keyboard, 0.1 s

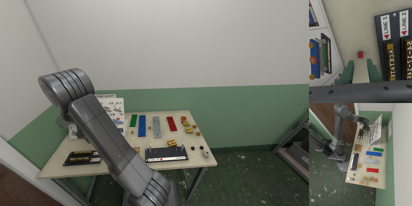R -432 621 477, -1 100 0, -5 0 -100, 28. Base. Camera 678, 0 56 83, 100 0 0

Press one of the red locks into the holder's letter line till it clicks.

> d1 f8
